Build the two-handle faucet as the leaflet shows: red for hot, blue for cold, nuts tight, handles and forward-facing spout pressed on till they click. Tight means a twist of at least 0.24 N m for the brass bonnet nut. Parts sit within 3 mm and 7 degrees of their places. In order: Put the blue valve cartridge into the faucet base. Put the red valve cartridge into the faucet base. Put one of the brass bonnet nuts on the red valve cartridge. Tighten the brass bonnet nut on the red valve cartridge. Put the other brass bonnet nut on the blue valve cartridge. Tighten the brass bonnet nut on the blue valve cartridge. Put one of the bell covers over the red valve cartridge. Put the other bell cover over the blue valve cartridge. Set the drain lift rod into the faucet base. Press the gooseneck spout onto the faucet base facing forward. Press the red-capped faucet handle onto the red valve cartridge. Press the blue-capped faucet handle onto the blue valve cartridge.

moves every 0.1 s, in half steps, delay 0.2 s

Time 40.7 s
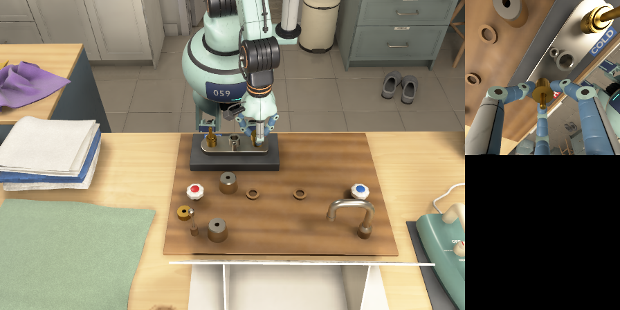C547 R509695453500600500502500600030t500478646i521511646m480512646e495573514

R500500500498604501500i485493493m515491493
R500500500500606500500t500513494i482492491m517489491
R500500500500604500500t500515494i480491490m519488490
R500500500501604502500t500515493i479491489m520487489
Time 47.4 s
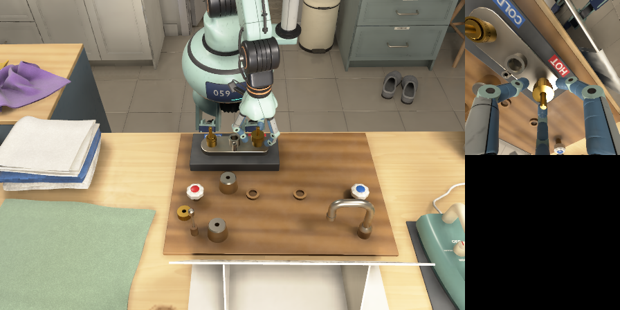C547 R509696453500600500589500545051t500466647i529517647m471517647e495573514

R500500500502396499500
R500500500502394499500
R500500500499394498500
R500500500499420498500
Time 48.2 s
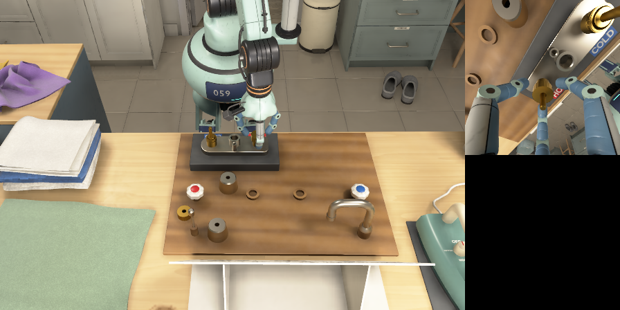C547 R509696453500600500496500600051t500466647i529517647m471517647e495573514

Rt500512500i489494500m510494500
Rt500512500m510494500
Rt500503499i495497499m505497499
Rt500507497i489494495m510494495
Rt500512494i483490490m517490491
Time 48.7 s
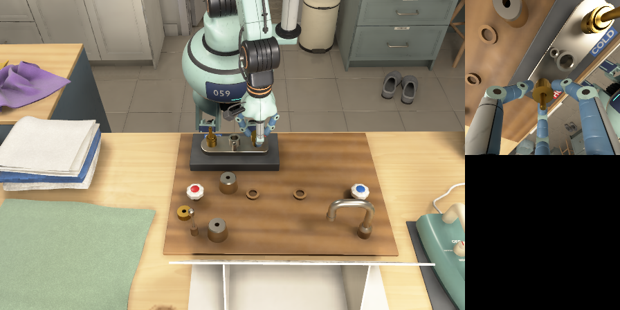C547 R509696453500600500496500600032t500477647i521512647m478513647e495573514

R500500500500508500500t500514494i481489490m518490491
R500498500500544500500m518490491
R500500500500582500500i481490490
R500500500498600501500t500513494
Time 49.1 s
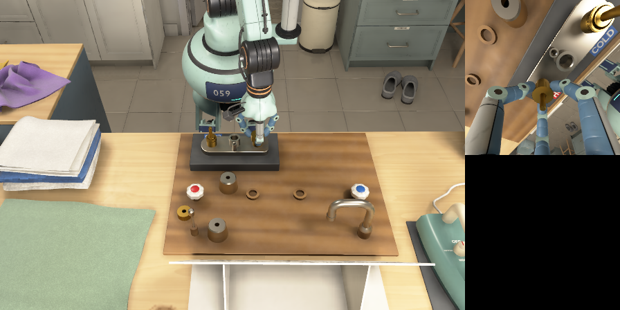C547 R509696453500600500510500600029t500478646i520510646m480512646e495573514

R500500500500604503500t500515493i478490488m519488489
R500500500501604502500
R500498500500604500500
R500498500498604501500m519489490
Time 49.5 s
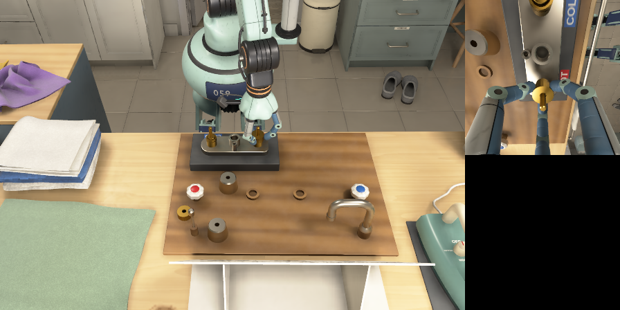C547 R509696453500600500570500572029t500478645i520510646m480512646e495573514

R502500499500604503500
R502500499501604502500
R502498499500606500500
R500498497498604501500
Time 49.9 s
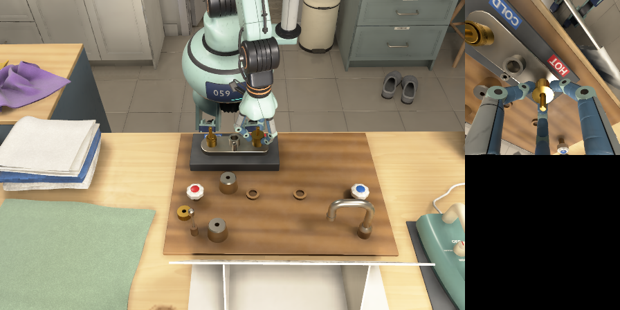C547 R509696453500600500600500502029t500478646i520510646m480512645e495573514

R500500497498604501500
R502500499500604500500
R500498497500604500500
R500498497500606500500i478492489m518489490
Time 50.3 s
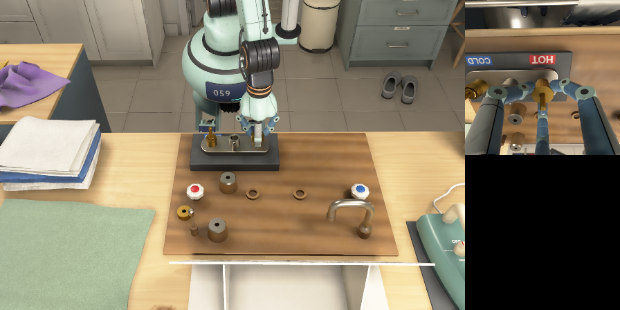C547 R509696453500600500572500431029t500478646i520510646m481511645e495573514

R500500497498604501500
R500500497498604501500
R500498497500606500500
R499498498500606500500
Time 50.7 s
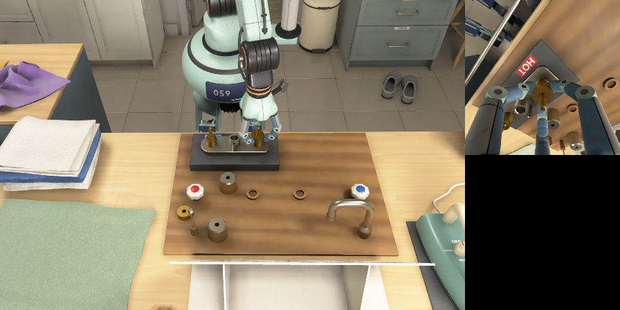C547 R509696453500600500502500400029t500478646i520510646m480511645e495573514

R499500498501604502500
R499500498500604503500
R499498498498604501500
R499498498498606501500
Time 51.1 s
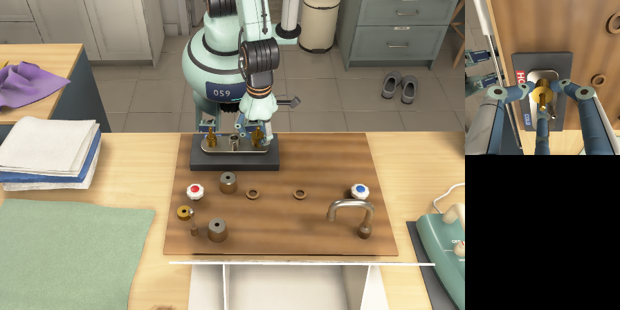C547 R510696453500600500430500428029t500478646i520511646m480511646e495574514

R499500498500606500500
R499500498500604500500
R499498498500604503500
R500498500500604503500
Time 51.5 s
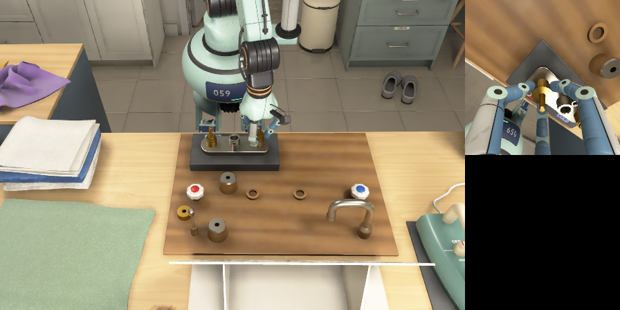C547 R510696453500600500400500499029t500478646i519511646m479511646e495574514

R500500500500604500500
R500498500500604500500i480490489m521490489
R500498500500598503500
R500500500500560503500
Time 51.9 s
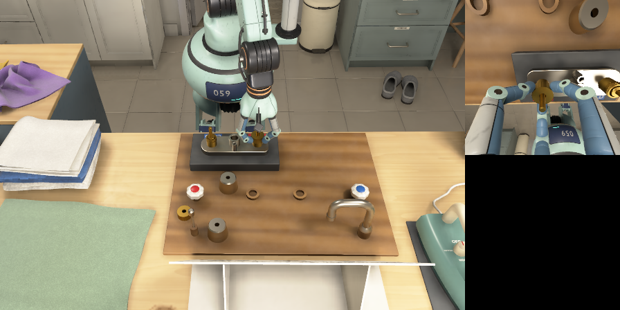C547 R509696453501600500429501570029t500478645i519511646m479511646e495574514

R500498500500522500500
hold
hold
hold
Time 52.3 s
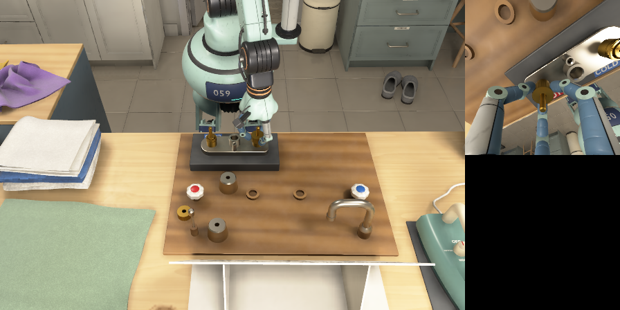C547 R509696453500600500459500591029t500478645i520511646m480512646e495574514

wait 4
R500496500t500507497i489495495m510494495
Rt500501500i499500500m501500500
Rt500498500i502501500m498501500
Rt500496500i503502500m497502500
Rt500491500i508504500m493504500
Rt500490500i508505500m492504500
